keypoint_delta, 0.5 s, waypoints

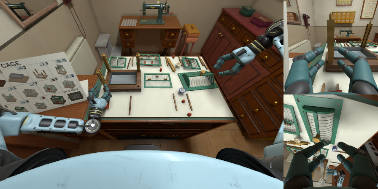R 439 373 400, -46 89 0, 19 10 -98, 32, tips 19 -24 130, 19 24 131, -19 24 131, -19 -24 131. L -229 439 323, -2 1 100, 100 1 2, 34, tips 19 25 131, 19 -25 131, -19 -25 131, -19 25 131. Base. Head 0 57. Camera 538, 0 84 54, 100 0 0

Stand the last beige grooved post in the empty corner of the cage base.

R463418501523499530495501543t500503500i500497500m500496500r500504500 L549447534596485459598510505t500500500i500499500m500500500r500501500 B500500500 E500500
